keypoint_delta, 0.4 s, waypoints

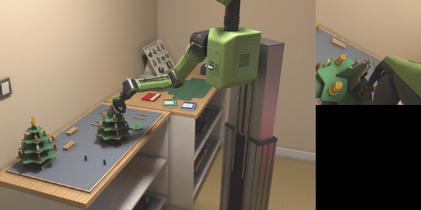R -217 771 1773, 5 98 17, -66 -10 74, 1, tips 18 34 106, 19 57 108, 7 45 64, -10 42 58. Base. Camera 949, 0 38 92, 100 1 0

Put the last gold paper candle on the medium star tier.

R500510501503500495497500501t500503498i501495497m500500500r500499501 B500500500
